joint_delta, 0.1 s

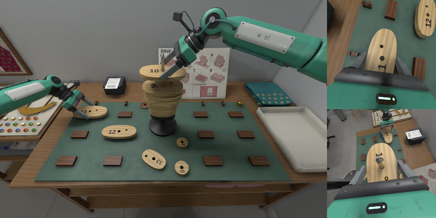R joints 100 33 -87 91 -56 60 -37, 620 2 1133, 0 72 -70, 100 0 0, 93. L joints 83 50 -102 58 132 -72 88, 695 405 840, 0 -57 -82, -100 -5 3, 83. Torso joints 602. Base. Head 0 44. Camera 138 2 1397, 72 0 -70, 0 -100 0

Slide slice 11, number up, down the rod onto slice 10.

R477505490510486478491490 L499500500499500500499490 T501 B500500500 E501500
